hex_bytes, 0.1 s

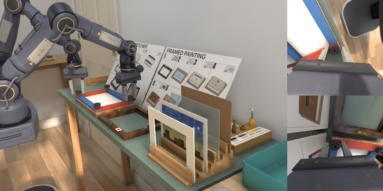R -83 387 1194, 0 100 0, -71 0 -70, 41. L -351 385 1324, -1 100 0, -100 -1 -1, 42. Base. Camera 440, -2 31 95, 100 5 0

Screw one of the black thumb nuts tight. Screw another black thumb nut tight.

80380580380A814558A107FD7FC7FB7FD8025CB9DC800800800
